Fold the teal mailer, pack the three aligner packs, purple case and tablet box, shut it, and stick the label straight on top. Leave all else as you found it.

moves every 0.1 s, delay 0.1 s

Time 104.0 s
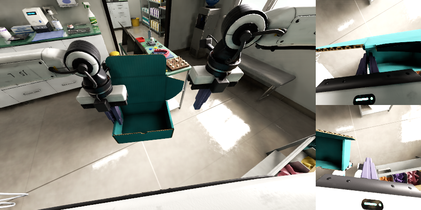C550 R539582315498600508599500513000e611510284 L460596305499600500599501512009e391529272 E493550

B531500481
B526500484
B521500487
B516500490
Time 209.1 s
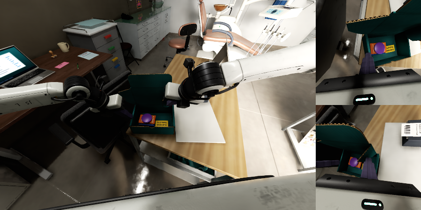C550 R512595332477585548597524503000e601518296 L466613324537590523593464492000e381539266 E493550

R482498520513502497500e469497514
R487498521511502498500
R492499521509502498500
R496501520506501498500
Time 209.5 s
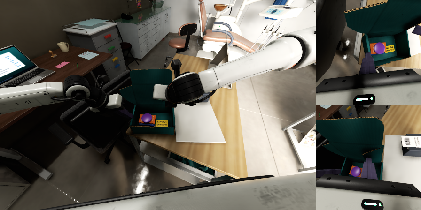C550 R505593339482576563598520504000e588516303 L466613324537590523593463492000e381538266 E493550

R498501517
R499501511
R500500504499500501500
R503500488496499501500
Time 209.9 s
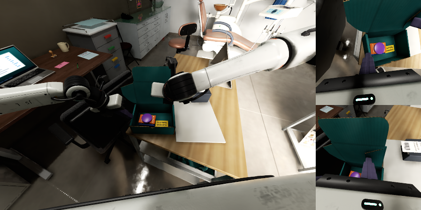C550 R504593345484573566598519504000e585517304 L466613324537590523593463492000e381539266 E493550

R507501474492498502500
R519504469485497504500
R530507471478496506500
R538508481476495507500
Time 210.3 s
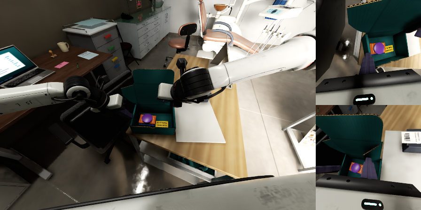C550 R509594335479580556597522504000e594517300 L467613324538590523592463492000e381539266 E493550

R538508490479495507500 L496508499e500497501
R521511484485497506500e531510477 L495489499e500489500
R503516474491498504500e512507491 L491468500498500503500e498483497
R496525478496499502500e502509500 L478459505496500503500e494481495
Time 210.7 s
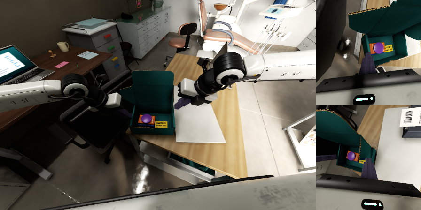C550 R522597327468590529594533502000e614521286 L465612323537590522593464493000e380537265 E493550

R498531489e499513504 L463467506492501503500e494484493
R499522496499500501500e500509503 L456474508490502504500
R500508499 L457477508491501504500
R500501500500500500500 L473486504494501502500
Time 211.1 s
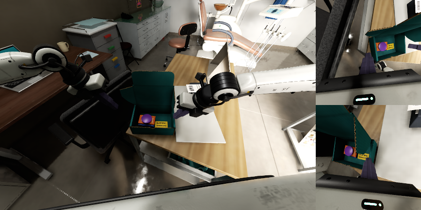C550 R521608321465590525593536501000e615525287 L452597326533594513594468495000e379530262 E493550

hold
R500500500
hold
L500500500
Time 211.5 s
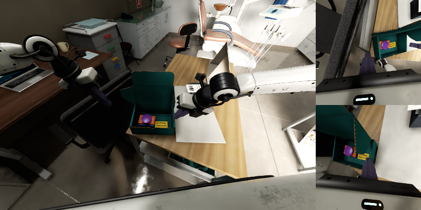C550 R521608321465590525593536501000e615525287 L445593327531595507595469495000e379529262 E493550

hold
hold
R499506501500499500500 L500488517495499499500
R498512502500498500500 L501476534491499497500
R500515502 L506475543494500495500
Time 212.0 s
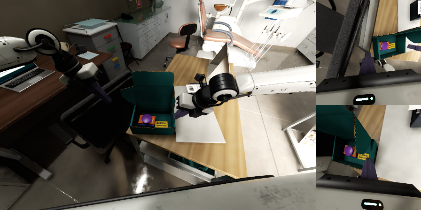C550 R521610322465590524593535502000e615526288 L445590332533594503595467498000e381528265 E493550

R503513501 L510481543498500495500
R504512499 L514490540500500496500
R505515499 L518502537501500496500
R505516499 L520518526501500497500
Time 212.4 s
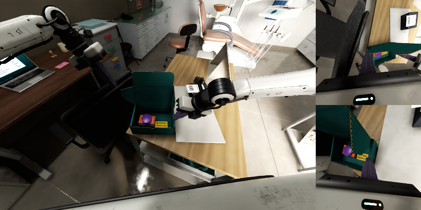C550 R521613322463590525593537504000e615528289 L450583350540592499592460499000e396527279 E493550

L519529513501499498500
L514533501
L509530493
L502519489500500500500
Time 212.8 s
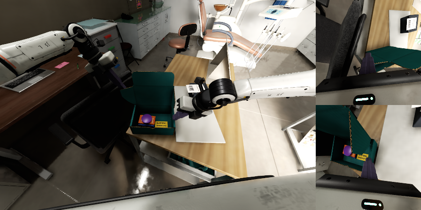C550 R521613322462589525592538504000e615528288 L457594353542591500591458499000e402533284 E493550

L496507487500500500500e485498490
L495501484503500501500
L498500480505499503500
L502501476508498504500
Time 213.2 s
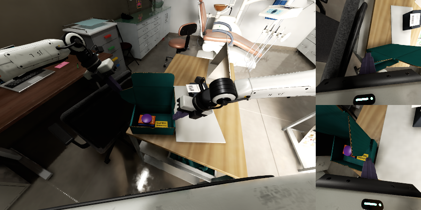C550 R521612322462589525592538504000e615528288 L456597346541591503591459498000e395533279 E493550

L507501475510498504500
L514501476510498503500
L520500479510498503500
L524499483511498504500
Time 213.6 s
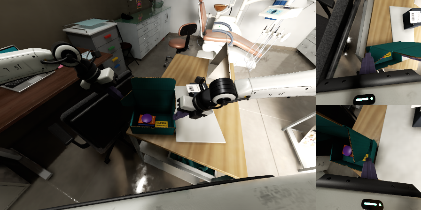C550 R521612322463589525593538504000e616528288 L460597336535592519594465496000e385530270 E493550

L527497488512498504500
L529497494512498503500
L529497500513498503500
L527497506513498503500
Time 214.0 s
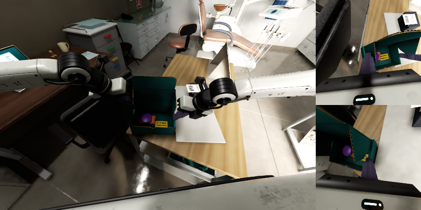C550 R521612322463589525593537504000e616528288 L471596332528588538596472493000e386527270 E493550

L526497511512498502500
L522498516512498502500
L518498519512498502500
L514498521511498502500e517500513
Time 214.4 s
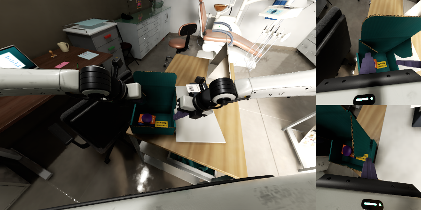C550 R521612322463589525593537504000e615528288 L481594336523580556597478492000e393527278 E493550

L510500521510498502500
L506501519506499501500
L502501517
L500501512
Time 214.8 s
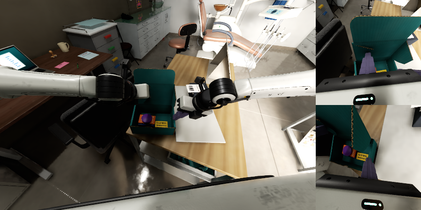C550 R521612322463589525593538504000e615528288 L485594344520573565598481492000e400528282 E493550

L500501504
L497501488496501499500
L491502475491502498500
L479504470485503497500
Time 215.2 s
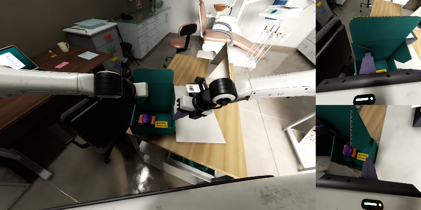C550 R521612322462589525592538504000e615528288 L484594341521576562598480492000e399528282 E493550

L468507473479504496500
L461508484476504495500
L461507496478504495500
L476504501487503496500
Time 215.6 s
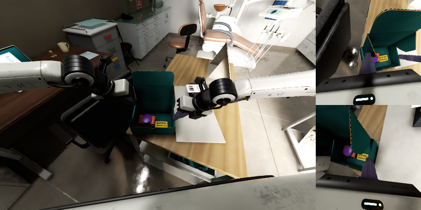C550 R521612323462589525592538504000e616528288 L472596332528588539596472493000e387526272 E493550

L492502501
hold
L500501501499500501500
hold
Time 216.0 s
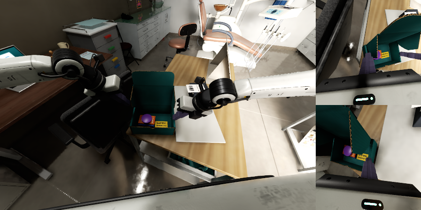C550 R521612322462589525592538504000e615528288 L465596332532590529595468494000e384527268 E493550

hold
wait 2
L501501503
L501502503
hold
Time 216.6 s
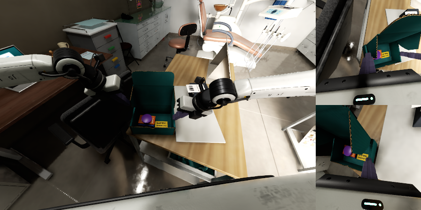C550 R521612322462589525592538504000e615528288 L465596332532591528595469494000e384527269 E493550

hold
L500501502
hold
L494491500495492498540
L483473496486478495540
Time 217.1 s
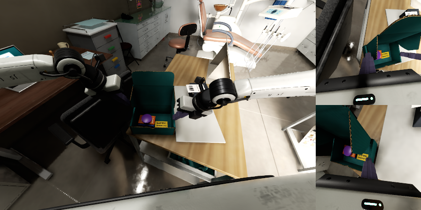C550 R521612322462589525592538504000e615528288 L465596332532591527595468496000e384527269 E493550

L478459495479467494540
L481455497478464494540
L490455502479463496540e513473506
L500454508479462499540e525468515
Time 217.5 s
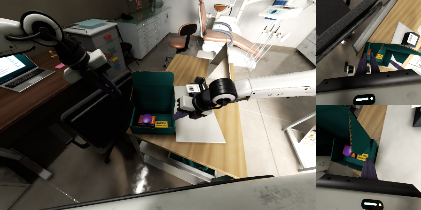C550 R521612323462589525592538504000e615528288 L457579330530594516580466549024e383521267 E493550

L512455515480462501540e538467523
L522458522482462503531
L530467528485465503500
L538481534489472502500
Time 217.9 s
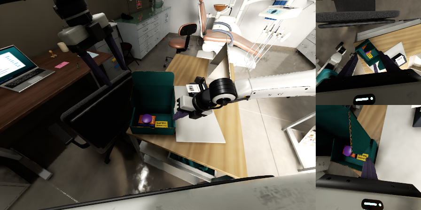C550 R521612322462589525592538504000e615528288 L463559337522597503539488591084e399507276 E493550

L540493537493478501500
L535501533496484500500
L529504529498489500500
L527505528499491500500
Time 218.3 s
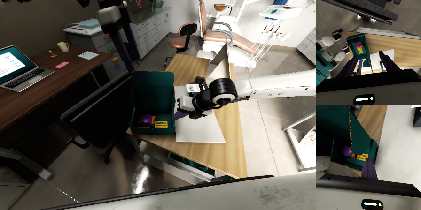C550 R521612322462589525592538504000e615528288 L479555350521598498510499600084e426505287 E493550

L521505522500494500500
L510504512
hold
hold
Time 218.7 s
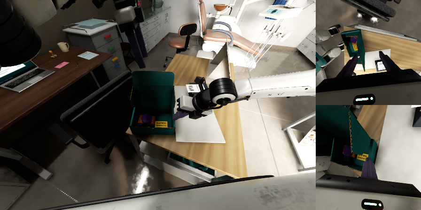C550 R521612322462589525592538504000e615528288 L486556356521598499503501600084e444509290 E493550

hold
hold
hold
L500507504
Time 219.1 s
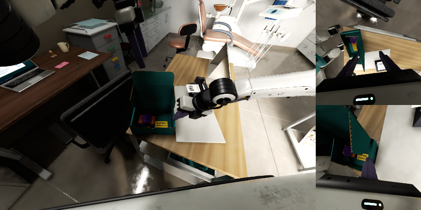C550 R521612322462589525592538504000e615528288 L486556357521598500503500600084e444509290 E493550

L500513506
L500513505
L500509503
L500505499
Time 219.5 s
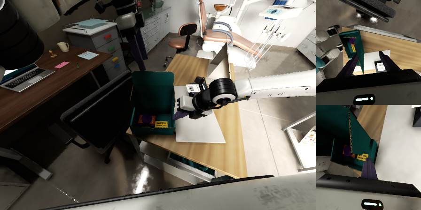C550 R521612322462589525592538504000e615528288 L486560358521598500503500600084e444511291 E493550

L500504494
L501504491
L501506490
L501508487
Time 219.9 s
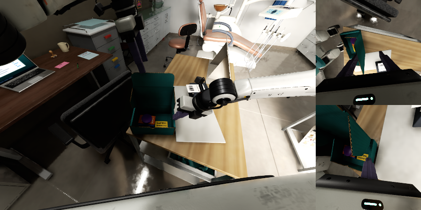C550 R521612323462589525592538504000e616528288 L485561355521598500503499600084e437510291 E493550

L500511485
L500515485
L500519487
L501523489e482500496
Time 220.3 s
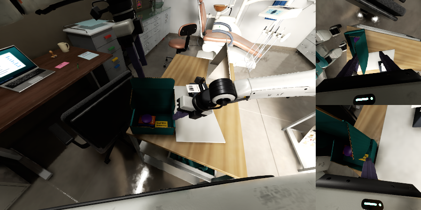C550 R521612323462589526592538504000e615528288 L485562347521598499503500600084e428508289 E493550

L501527492
L501526493
L501523493
L501524495
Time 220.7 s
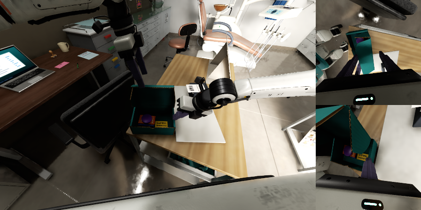C550 R521612323462589525592538504000e616528288 L485570342521598499503501600084e422508287 E493550

L501526499
L501528502
L500528503
L500518502
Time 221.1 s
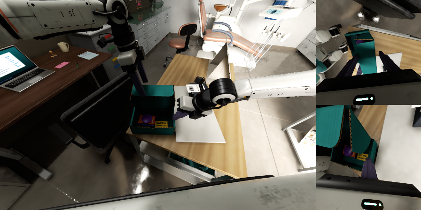C550 R521612323462589525592538504000e615528288 L485581340521598499503500600084e419512288 E493550

L500508502
hold
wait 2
L500502502500500500469
L500502501
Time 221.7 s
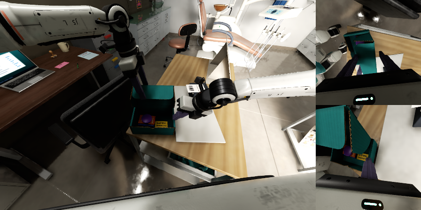C550 R521612323462589525592538504000e615528288 L485584340521598499503500600084e418514288 E493550

L500502499
L500501499
L500501499
hold
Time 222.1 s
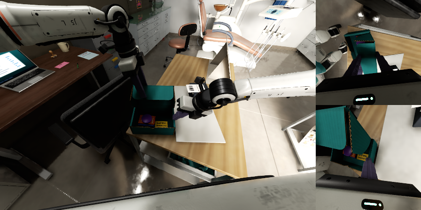C550 R521612323462589525592538504000e615528288 L485584339521598499503500600058e417514288 E493550

L500502500
L500502499
L500506495
L500511490
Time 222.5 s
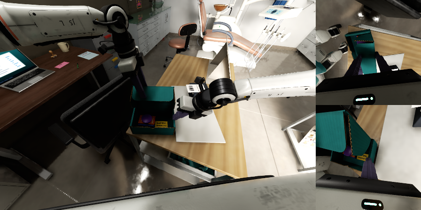C550 R521612323462589525592538504000e615528288 L485584338521598499503500600054e416513287 E493550

L500515486
L500516485
L500515487503500501500
L500515489506500501500
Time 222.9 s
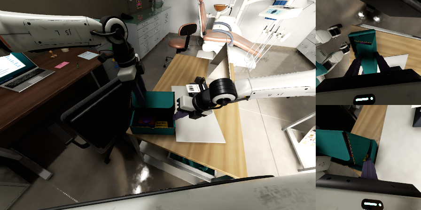C550 R521612323462589525592538504000e615528288 L485589332521598500503499600054e413514286 E493550

L500515489506500500500e489495493
L500515489506500499500
L499515491508500500500
L500515492508500500500
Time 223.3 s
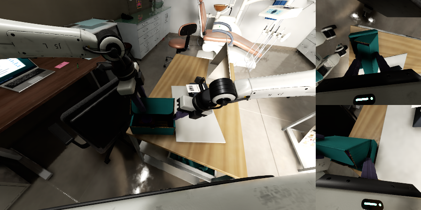C550 R521612323462589525592538504000e615528288 L485594327521597512502487599054e408512283 E493550

L500510495505500500500
hold
hold
hold
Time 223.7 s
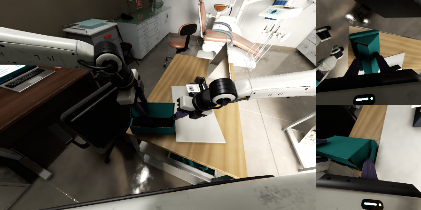C550 R521612323462589525592538504000e615528288 L485596325521596519502480598054e406510281 E493550

hold
L500509498506500500500
L501514494513499500500
L501514493514500500500
L501513495513500500500
